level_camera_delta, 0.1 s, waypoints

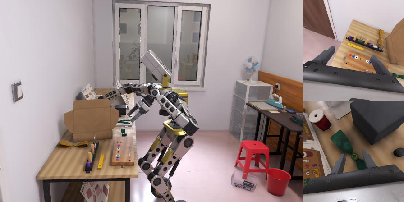R -419 766 2358, 19 76 63, 96 0 -29, 50. L -112 485 1405, -71 68 -18, -24 1 97, 110. Base. Camera 800, 1 26 97, 100 -3 0

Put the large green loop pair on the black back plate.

R502515504500500500500 L500500500 B500500500
